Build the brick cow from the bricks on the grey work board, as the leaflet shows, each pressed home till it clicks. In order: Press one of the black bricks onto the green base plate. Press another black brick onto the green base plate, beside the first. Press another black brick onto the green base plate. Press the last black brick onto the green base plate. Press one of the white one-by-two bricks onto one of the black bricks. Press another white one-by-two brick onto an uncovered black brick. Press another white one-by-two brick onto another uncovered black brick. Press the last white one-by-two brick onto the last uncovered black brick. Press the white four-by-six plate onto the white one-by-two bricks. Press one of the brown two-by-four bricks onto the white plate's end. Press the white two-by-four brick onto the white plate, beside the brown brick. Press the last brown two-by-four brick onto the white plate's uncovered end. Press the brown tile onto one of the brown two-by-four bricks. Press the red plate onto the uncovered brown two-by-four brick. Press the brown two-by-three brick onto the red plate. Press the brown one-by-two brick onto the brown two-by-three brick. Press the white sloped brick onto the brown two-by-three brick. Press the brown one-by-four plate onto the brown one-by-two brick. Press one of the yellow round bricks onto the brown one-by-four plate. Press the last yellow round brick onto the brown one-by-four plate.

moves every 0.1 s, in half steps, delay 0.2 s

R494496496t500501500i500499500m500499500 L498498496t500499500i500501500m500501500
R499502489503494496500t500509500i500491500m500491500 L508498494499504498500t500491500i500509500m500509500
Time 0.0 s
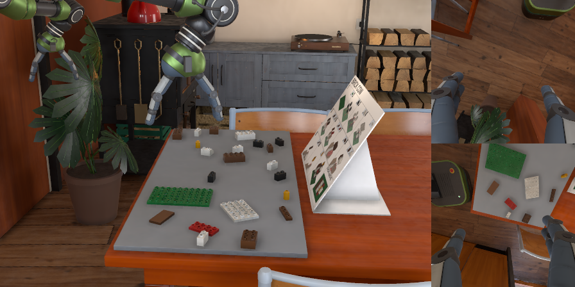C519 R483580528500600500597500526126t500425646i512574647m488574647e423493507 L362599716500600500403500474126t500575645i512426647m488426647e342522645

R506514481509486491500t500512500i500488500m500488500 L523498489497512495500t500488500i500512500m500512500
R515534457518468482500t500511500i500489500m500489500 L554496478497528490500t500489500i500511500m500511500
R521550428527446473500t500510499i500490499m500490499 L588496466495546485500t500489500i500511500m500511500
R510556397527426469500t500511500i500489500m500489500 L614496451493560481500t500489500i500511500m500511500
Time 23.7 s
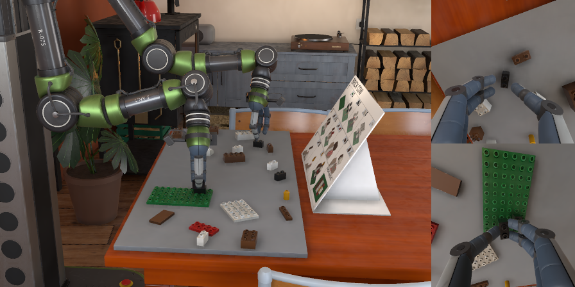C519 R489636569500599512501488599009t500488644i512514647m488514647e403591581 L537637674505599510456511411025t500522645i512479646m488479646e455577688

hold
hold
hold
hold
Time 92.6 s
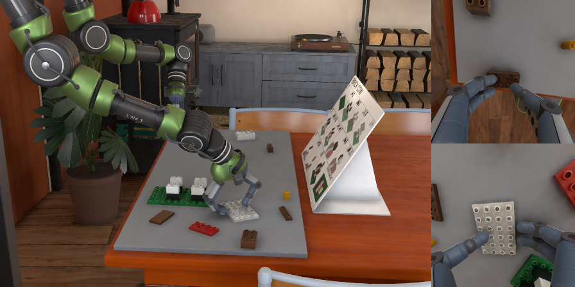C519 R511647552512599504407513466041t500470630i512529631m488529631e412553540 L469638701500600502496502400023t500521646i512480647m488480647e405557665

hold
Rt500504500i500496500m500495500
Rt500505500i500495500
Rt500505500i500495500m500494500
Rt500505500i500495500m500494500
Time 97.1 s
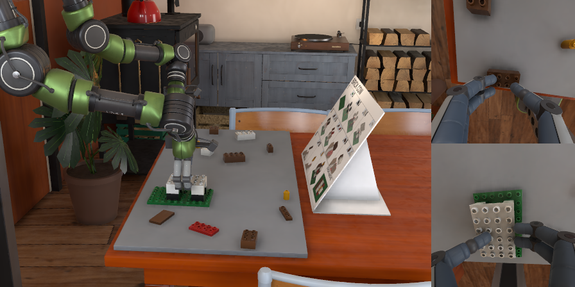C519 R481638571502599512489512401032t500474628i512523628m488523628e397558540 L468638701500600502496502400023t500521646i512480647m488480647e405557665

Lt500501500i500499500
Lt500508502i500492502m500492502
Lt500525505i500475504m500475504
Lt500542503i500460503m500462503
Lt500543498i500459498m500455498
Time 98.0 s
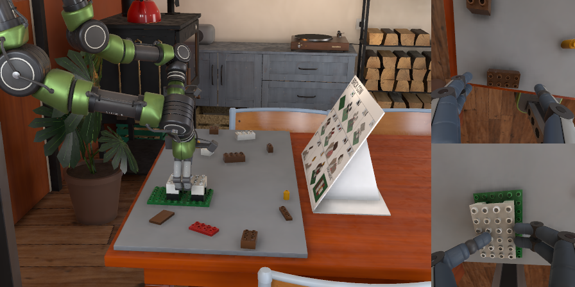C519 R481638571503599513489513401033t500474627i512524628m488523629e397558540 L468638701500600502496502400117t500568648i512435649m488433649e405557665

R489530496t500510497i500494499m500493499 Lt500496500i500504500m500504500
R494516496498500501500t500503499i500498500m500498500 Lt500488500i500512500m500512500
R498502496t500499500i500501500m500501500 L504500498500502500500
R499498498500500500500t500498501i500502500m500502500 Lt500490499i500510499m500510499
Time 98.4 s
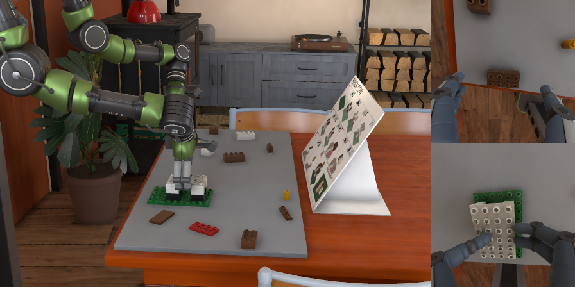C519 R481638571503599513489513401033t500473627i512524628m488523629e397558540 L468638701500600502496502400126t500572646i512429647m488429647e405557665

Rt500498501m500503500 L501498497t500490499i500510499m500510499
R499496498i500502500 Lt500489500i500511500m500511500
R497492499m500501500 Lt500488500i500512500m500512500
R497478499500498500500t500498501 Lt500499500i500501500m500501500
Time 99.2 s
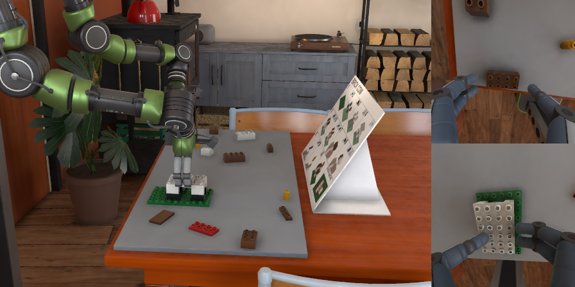C519 R481634570502599513492513401038t500470628i512526628m488526629e395558540 L469638701500600501495501400080t500549646i512452647m488452647e405557665

R481476476496382495500t500499501 Lt500482498i500514499m500514499
R475484472492376488500 Lt500495500i500504500m500504500
R472488469489378477500 L497498499t500504500i500498500m500498500
R469490468486382462500
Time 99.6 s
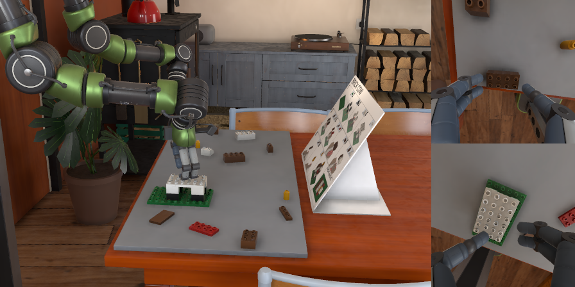C519 R479629567499599510542510410042t500470629i512529630m488529631e402556540 L469638701500600502495501400059t500537645i512461646m488461646e405557665

R467492469483386451500
R466494472480386450500
R469494473475386454500
R474494475472382465500
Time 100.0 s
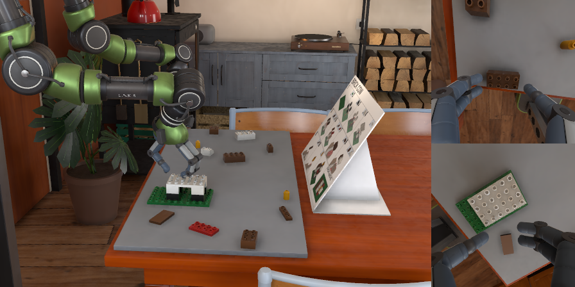C519 R475628562515599506588490454042t500470629i512529630m488529631e399557541 L469638701500600501495501400070t500544645i512457646m488457647e405557665

R478494473468380475500
R479494475467378487500
R479492475464380500500
R479492475464380513500
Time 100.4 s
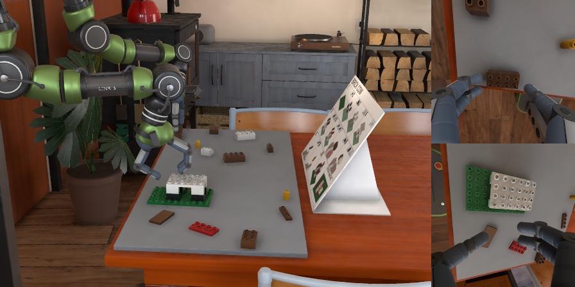C519 R472627558531595507593469518042t500470629i512529630m488529631e388560541 L469638701500600501495501400071t500545645i512457646m488457647e405557665

R478492473463382525500
R479492470465384533500
R478492468469384537500
R475492468475382532500
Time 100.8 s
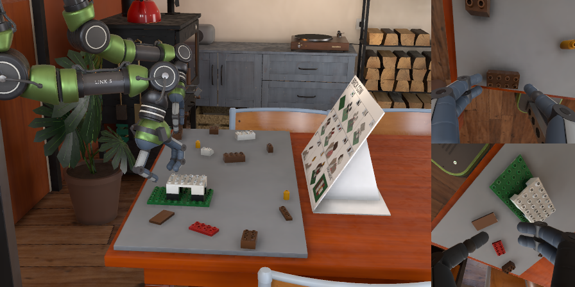C519 R469626554520598506563482576042t500470629i512529630m488529631e385560541 L469638701500600501495501400071t500545645i512457646m488457647e405557665

R474490466483378524500
R473492467491378513500
R473492467496382506500
R478494473499404503500
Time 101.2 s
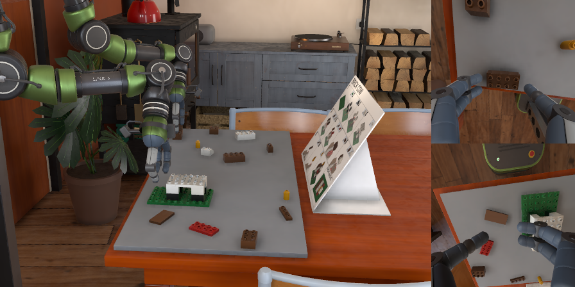C519 R465625550502600500505500600042t500470629i512529630m488529631e384560542 L469638701500600501495501400071t500545645i512457646m488457647e405557665

R483494479500430500500
R492496488500458500500
hold
hold
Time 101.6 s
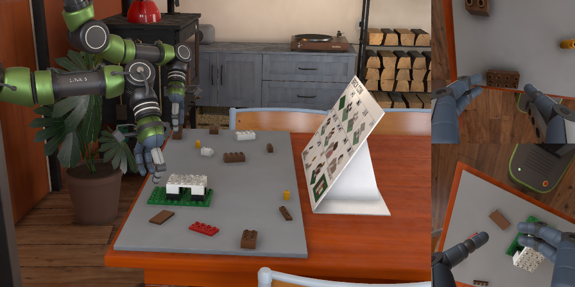C519 R462624546499600500455500589042t500470629i512529630m488529631e373561538 L468638701500600501495501400071t500545645i512457646m488457647e405557665

hold
hold
hold
hold
R497500499t500501500m500499500 L498512501500498500500
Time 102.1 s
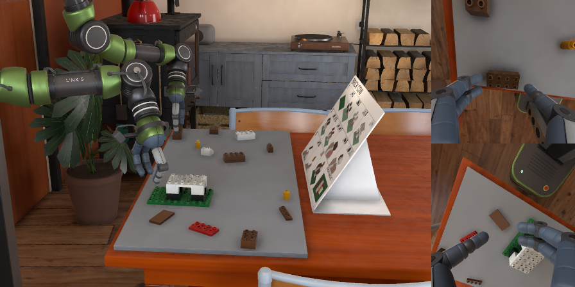C519 R462624545499600500450500587042t500470629i512529630m488529631e371561537 L469638701500600501495501400071t500545645i512457646m488457647e405557665

R497502499t500505498i500497499m500497499 L498524501500496500500
Rt500501500i500499500m500499500 L498534501
Rt500505498i500496499m500496499 L498532501
Rt500501501i500498500m500497500 L497524499
Rt500503500i500498500 L499516498
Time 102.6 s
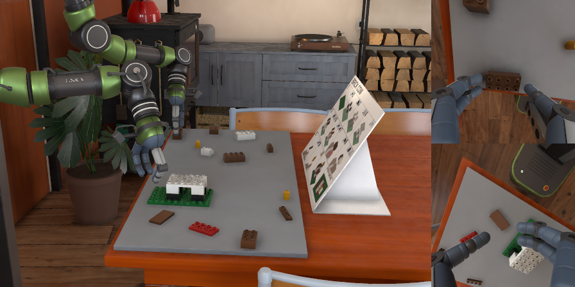C519 R462624545499600500450500587038t500472628i512528630m488528630e370561537 L469641701500600501497501400071t500545645i512457646m488457647e406556666

Rt500500502i500499501
Rt500503499i500498500m500498500
Rt500499501i500500501m500500501
hold
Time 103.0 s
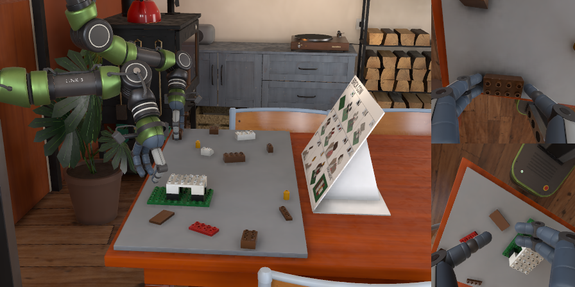C519 R462624545499600500450500587033t500475629i512525630m488525630e370561537 L469645701500600501497501400071t500545645i512457646m488457647e407556667

Rm500501500
hold
Lt500495493i500504493m500504493
L498500501
L498500501502500499500t500496493i500504493m500504493
Lt500496493i500504493m500504493
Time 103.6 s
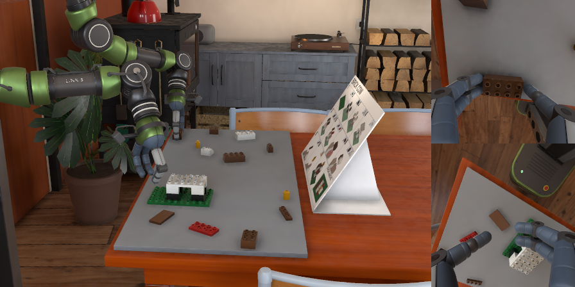C519 R462624545499600500450500587034t500474630i512525631m488525630e370561537 L469645701500600501497501400065t500542642i512460643m488460643e407556667

Lt500501501i500504495m500505493
Lt500490499i500507500m500507500
L497490495t500478496i500513501m500513501
L499472489t500469489i500519499m500518500
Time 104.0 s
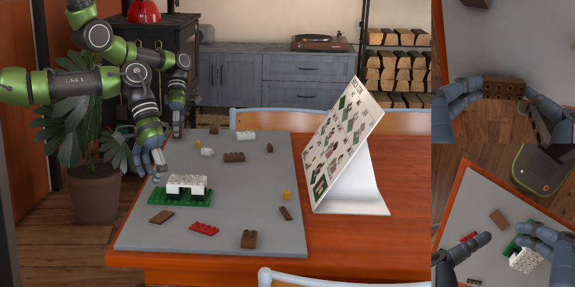C519 R462624545499600500450500587034t500474630i512525631m488525630e370561537 L469645701500600502497502400061t500541638i512463636m488463635e407556667

L505460460t500472490i500521496m500521497
L512460414500502500500t500474490i500523494m500523494
L519468371i500524493m500524493
L521476343500504500500
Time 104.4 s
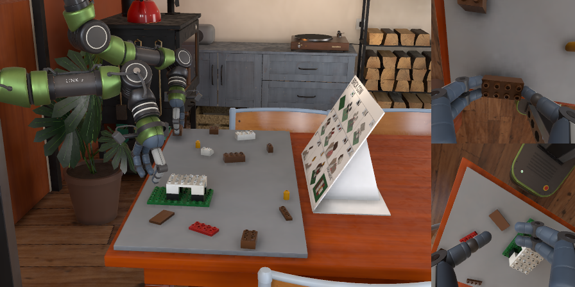C519 R462624545499600500450500587034t500474630i512525631m488525630e370561537 L469641698500600502497502400057t500536637i512461639m488461639e405557665

L524478330499504498500
L524480326499504498500
L525480323497504499500
L525480323497504499500
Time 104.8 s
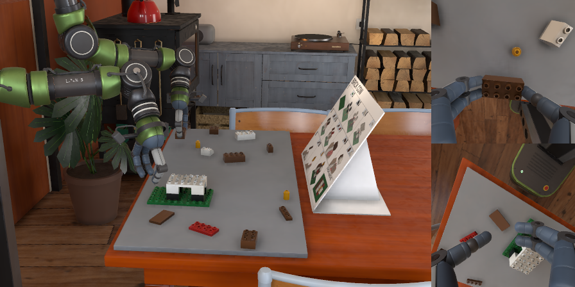C519 R462624545499600500450500587034t500474630i512525631m488525630e370561537 L473637674500600503495503400057t500536637i512462639m488462639e399559656

L526480325497504499500
L524480326
L526480325497504499500
L525480323
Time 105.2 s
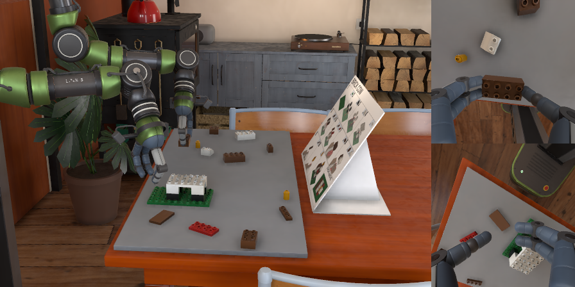C519 R462624545499600500450500587034t500474630i512525631m488525630e370561537 L478634647500600503493503400057t500536637i512462639m488462639e395560650

L525480323497504499500
L525482323
L526482325497504499500
L526484325
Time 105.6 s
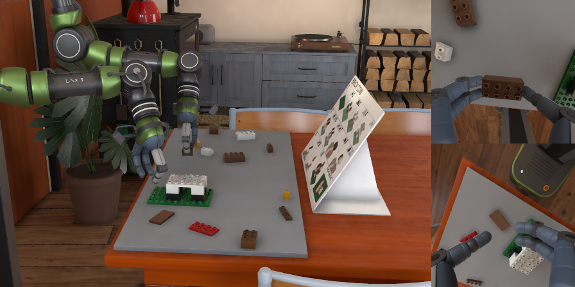C519 R462624545499600500450500587034t500474630i512525631m488525630e370561537 L482631620500600503491503400057t500536637i512462639m488462639e398560647

L526488325497504499500
L527492327
L524496348497504499500
L518502382
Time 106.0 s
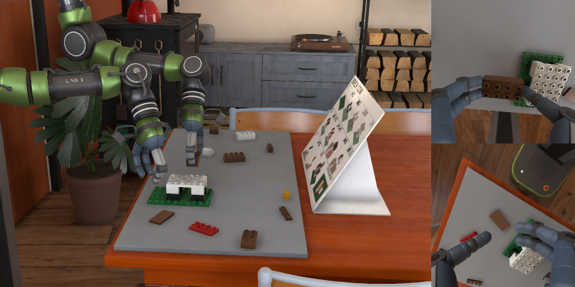C519 R462624545499600500450500587034t500474630i512525631m488525630e370561537 L486629592500600503489503401057t500536637i512462639m488462639e407558640

L512504423
L505502460
hold
hold
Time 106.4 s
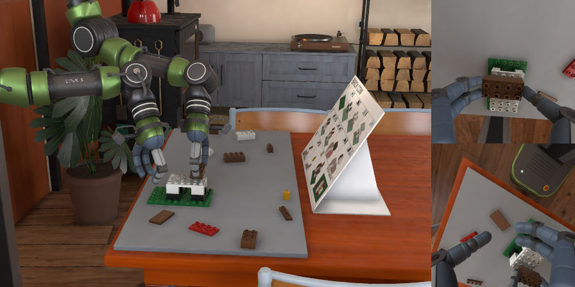C519 R462624545499600500450500587034t500474630i512525631m488525630e370561537 L489630574500600502488502401057t500536637i512462639m488462639e417553631

hold
hold
hold
hold
L499500503
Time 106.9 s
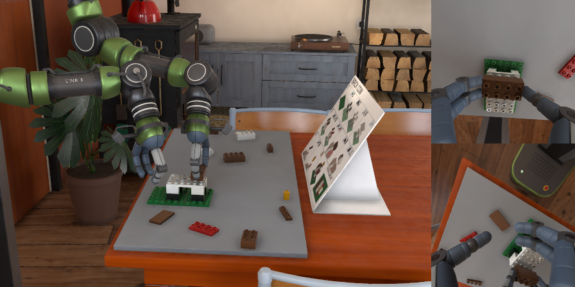C519 R462624545499600500450500587034t500474630i512525631m488525630e370561537 L489630573500600501488501401057t500536637i512462639m488462639e418553630

hold
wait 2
L498502501502500499500
L498506501
L498508501
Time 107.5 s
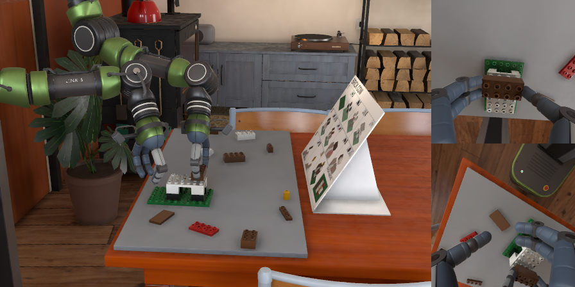C519 R462624545499600500450500587034t500474630i512525631m488525630e370561537 L489630573500600501488501401057t500536637i512462639m488462639e418553630

L500510500502500499500
L498510501
L498512501
L496516502t500475492i500523493
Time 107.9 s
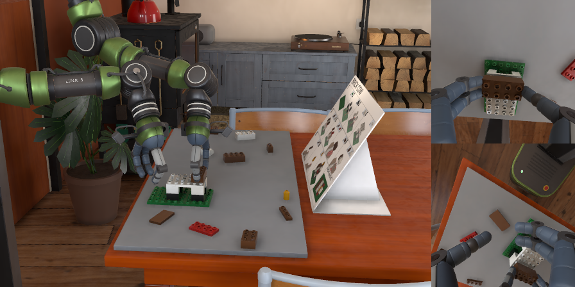C519 R462624545499600500450500587034t500474630i512525631m488525630e370561537 L489632573501600503488503401057t500536637i512462639m488462639e418552629

L495524503
L493530503
L493534503t500474490i500522494m500522494
L494534505
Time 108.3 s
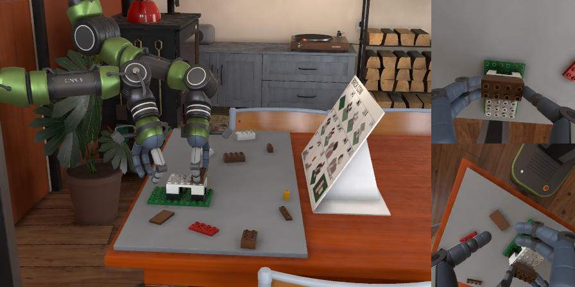C519 R462624545500600500450500587034t500474630i512525631m488525630e370561537 L489632573501600502488503401057t500536637i512462638m488462638e419552629

L492534506
hold
hold
L495504504500500500500
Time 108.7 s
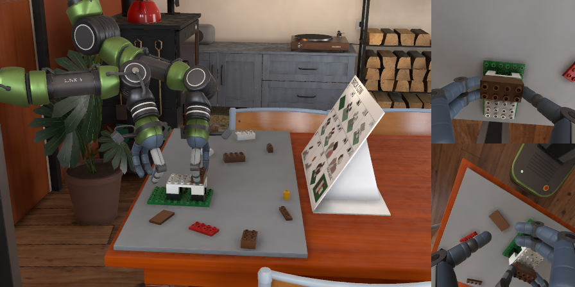C519 R461624545500600500450500587034t500474630i512525631m488525630e371561537 L489633572502600502488503401057t500535635i512461637m488461637e419552629

L496482502
L498478501
hold
L498484501
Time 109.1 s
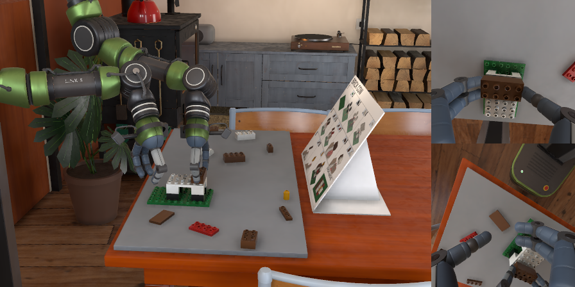C519 R462624545499600500450500587034t500474630i512525631m488525630e371561537 L489632573502600503488503401057t500535635i512461638m488461638e418552629

hold
hold
hold
L500504500
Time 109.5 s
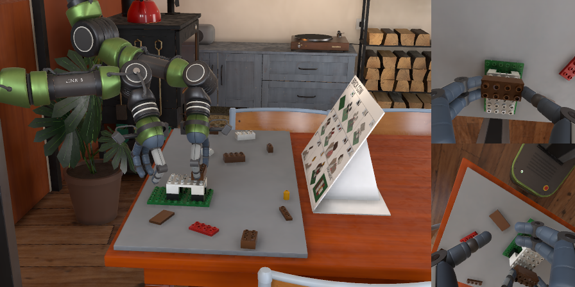C519 R462624545500600500450500587034t500474630i512525631m488525630e370561537 L489630573502600503488503401057t500535635i512461638m488461638e417553630

L499506498503500501500
L497508499
L497506499
L496508500
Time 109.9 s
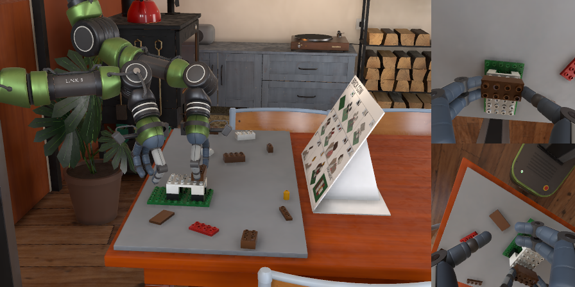C519 R462624545499600500450500587034t500474630i512525631m488525630e370561537 L489631572501600503488503401057t500535635i512461638m488461638e417553629

L498510501
L496518502
L496524502
L495526504
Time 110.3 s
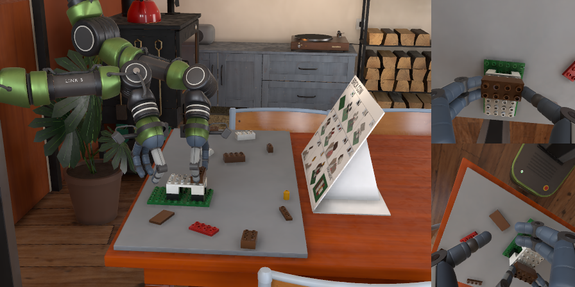C519 R462624545500600500450500587034t500474630i512525631m488525630e370561537 L489632572501600504488504401057t500535635i512461638m488461638e418552629

L494530505
L494532505
hold
hold
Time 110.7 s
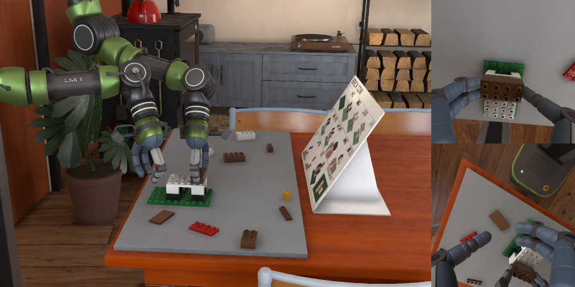C519 R461624545500600500450500587034t500474630i512525631m488525630e370561537 L489633572502600503488504401057t500535635i512461637m488461637e419552629

hold
L495504504500500500500
L496484502t500477493
L498480501
hold
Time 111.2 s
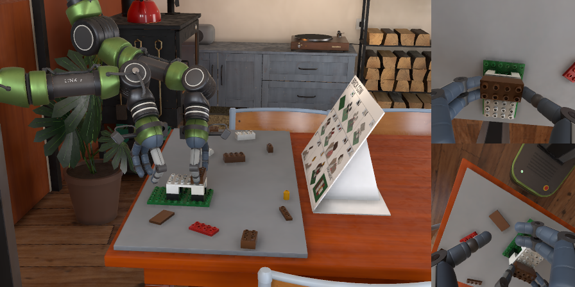C519 R462624545500600500450500587034t500474630i512525631m488525630e371561537 L489633572503600504488504401057t500535635i512461637m488461637e419552629

hold
Lt500475491i500522495m500522495
hold
L498498501
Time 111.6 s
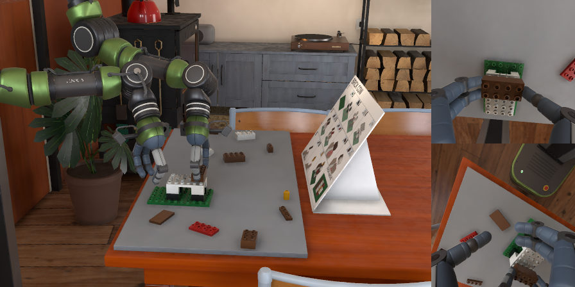C519 R462624545499600500450500587034t500474630i512525631m488525630e370561537 L489631572502600504488504401057t500536636i512462638m488462638e417553629

hold
L501502502
L499504503498500501500
L499506503
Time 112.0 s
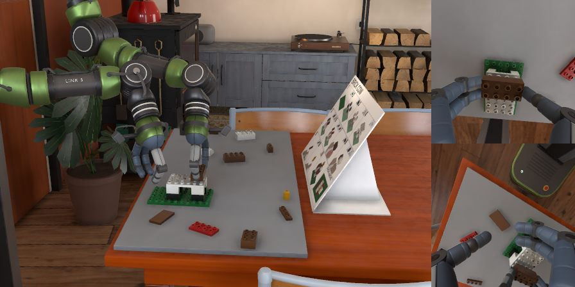C519 R462624545499600500450500587034t500474630i512525631m488525630e370561537 L489631572502600504488504401057t500536635i512461638m488461638e417553629

L498508501
L498510501
L498514501
L496520502
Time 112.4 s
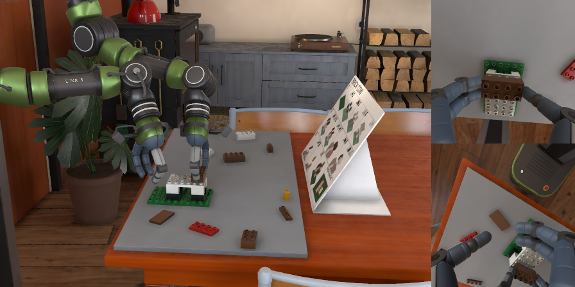C519 R462624545500600500450500587034t500474630i512525631m488525630e370561537 L489632572502600503488503401057t500536635i512461638m488461638e417553629

L495524504
L494530505
L494532505
hold
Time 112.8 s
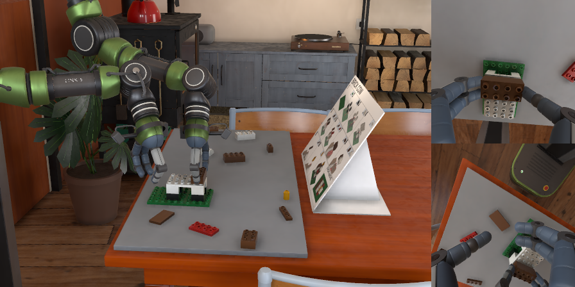C519 R462624545500600500450500587034t500474630i512525631m488525630e370561537 L489633572503600503488503401057t500535635i512461638m488461638e418552629

hold
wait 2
L495504504
L496482502500500500500
L498480501
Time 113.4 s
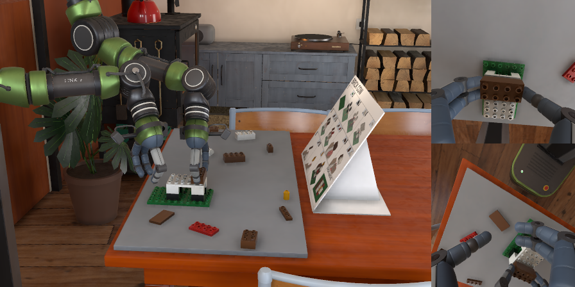C519 R461624545500600500450500587034t500474630i512525631m488525630e371561537 L489633572503600503488503401057t500535634i512461637m488461637e418552629

hold
L498486501
hold
hold
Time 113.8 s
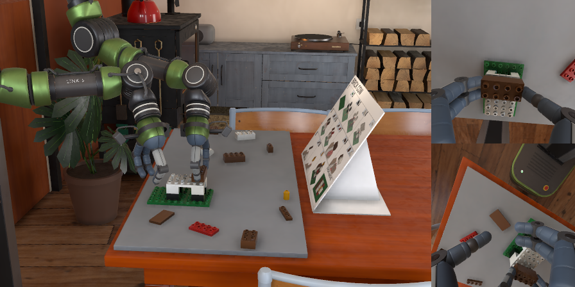C519 R462624545499600500450500587034t500474630i512525631m488525630e371561537 L490631572503600503488503401057t500535635i512461638m488461638e417553629

L498498501
L500500500
L500502500503500501500
L498504501
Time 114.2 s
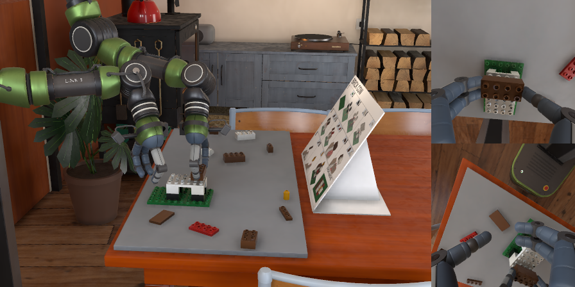C519 R462624545500600500450500587034t500474630i512525631m488525630e370561537 L489630572503600503488503401057t500535635i512461638m488461638e417553630

L498506501
L496508502
L498510501
L498514501
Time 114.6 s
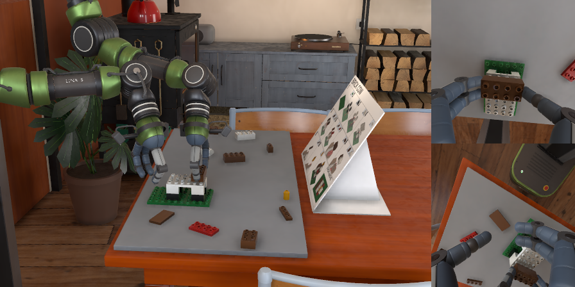C519 R462624545499600500450500587034t500474630i512525631m488525630e370561537 L489631572502600504488504401057t500535635i512461638m488461638e417553629

L496522502
L495524503
L494528505
L492530506
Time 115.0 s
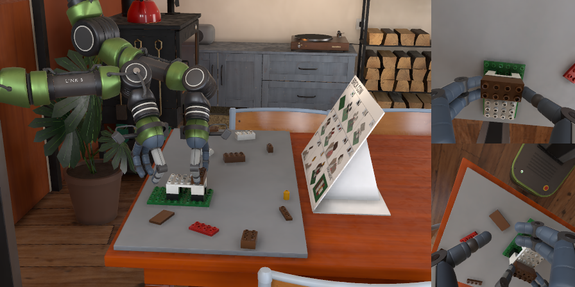C519 R462624545500600500450500587034t500474630i512525631m488525630e370561537 L489633572503600504488504401057t500535635i512461638m488461638e418552629

hold
hold
hold
R500486500 L496512502t500482495i500517497m500517497
R500468500 L498502501500500500500t500494499i500506500m500506500
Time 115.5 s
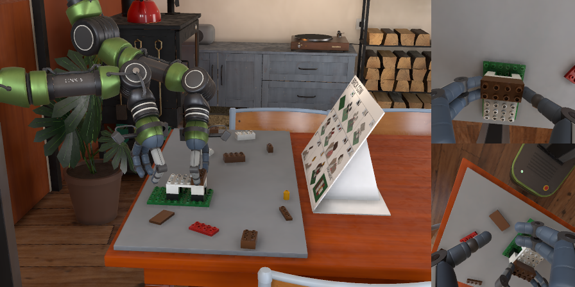C519 R462624545500600500450500587034t500474630i512525631m488525630e371561537 L489634572503600504488504401057t500535635i512461638m488461637e418552629

R500438500 L500500500t500501501i500500501m500500501
R498416501 Lt500502504i500498504m500498504
R498416501 L498500501t500503505i500497505m500497505
R496430500 L497492499t500503507i500499506m500497507
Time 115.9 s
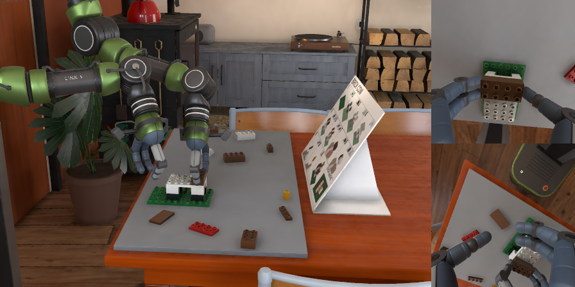C519 R462620545500600500450500587034t500474630i512525631m488525630e370561537 L489634572503600504488504401059t500536635i512460638m488460638e418552629

R496458500 L496472500t500506509i500497506m500497506
R498478501 L498450501t500505506i500499504m500499504
R498492501 L498434501
L498432501t500501500m500501500
